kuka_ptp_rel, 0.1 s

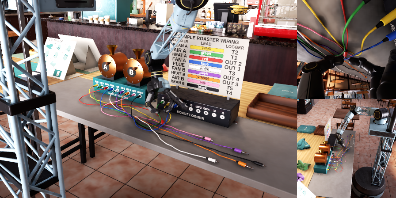R joints 45 99 46 98 72 -73 -75, 553 -138 53, -20 -37 -91, 76 -64 9, 12, tips 0 -19 157, 30 124 158, 0 16 159, -30 120 161. Torso joints 825. Base. Camera -430 -820 586, 73 58 -36, 62 -78 3

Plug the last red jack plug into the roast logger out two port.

PTP_REL {A1 0.13, A2 0.35, A3 -0.54, A4 -0.42, A5 -0.37, A6 0.48, A7 -0.11}
GRIP(10.3)
SET_thumb({thumb_x 0.0, thumb_y -1.9, thumb_z 1.6})
SET_index({index_x 0.0, index_y 2.6, index_z -2.2})
SET_middle({middle_x 0.0, middle_y 4.5, middle_z 2.6})
SET_ring({ring_x 0.0, ring_y 1.1, ring_z -0.6})
